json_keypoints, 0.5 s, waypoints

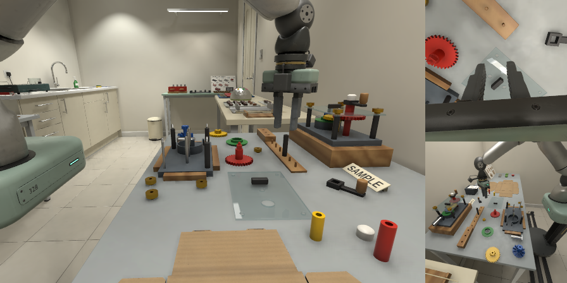R 652 90 923, 0 0 -100, 70 -71 0, 28. Base. Camera 451 -409 1029, 5 96 -28, 100 -6 -1
{"arm": {"points": [652.2, 90.7, 1043.4, 634.9, 107.3, 923.4, 668.6, 73.1, 923.4]}, "base": [0.0, 0.0, 0.000]}

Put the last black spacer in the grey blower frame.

{"arm": {"points": [696.8, 190.1, 1020.7, 679.8, 206.8, 900.7, 713.5, 172.6, 900.8]}, "base": [0.0, 0.3, 0.000]}
